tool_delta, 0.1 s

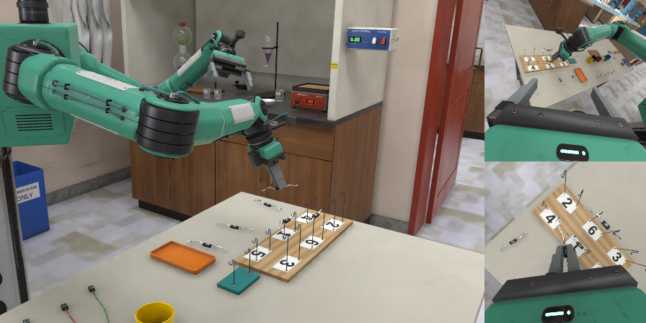R 106 422 1167, 40 91 5, 37 -12 -92, 9. L -28 199 1469, 19 50 -85, -90 -26 -35, 110. Camera 560, 0 30 95, 100 -1 0

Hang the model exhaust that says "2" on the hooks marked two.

R532508514506503482497 L500500500
